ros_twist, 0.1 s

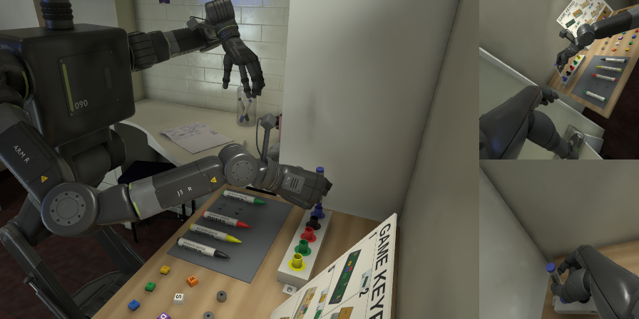R 633 116 121, 11 84 -53, 99 -15 -2, 4, tips 13 33 125, 16 60 126, 7 45 63, -11 43 56, -22 41 51. L 337 274 266, 0 -1 -100, -91 42 -1, 96, tips 15 12 123, 21 -106 124, 4 -106 125, -13 -107 122, -28 -104 102. Base. Camera 778 -550 513, -42 79 -45, 88 47 1

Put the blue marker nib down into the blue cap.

right_twist: {linear: {x: -0.002, y: -0.004, z: -0.007}, angular: {x: 0.00, y: 0.00, z: 0.00}}
right_gripper: {position: 0.000}
right_thumb: {thumb_x: 0.000, thumb_y: 0.000, thumb_z: 0.000}
right_index: {index_x: 0.000, index_y: 0.000, index_z: 0.000}
right_middle: {middle_x: 0.000, middle_y: 0.000, middle_z: 0.000}
right_ring: {ring_x: 0.000, ring_y: 0.000, ring_z: 0.000}
right_little: {little_x: 0.000, little_y: 0.000, little_z: 0.000}
left_twist: {linear: {x: 0.000, y: 0.000, z: 0.000}, angular: {x: 0.00, y: 0.00, z: 0.00}}
left_gripper: {position: 0.096}
left_thumb: {thumb_x: 0.000, thumb_y: 0.000, thumb_z: 0.000}
left_index: {index_x: 0.000, index_y: 0.000, index_z: 0.000}
left_middle: {middle_x: 0.000, middle_y: 0.000, middle_z: 0.000}
left_ring: {ring_x: 0.000, ring_y: 0.000, ring_z: 0.000}
left_little: {little_x: 0.000, little_y: 0.000, little_z: 0.000}
cmd_vel: {linear: {x: 0.000, y: 0.000}, angular: {z: 0.00}}
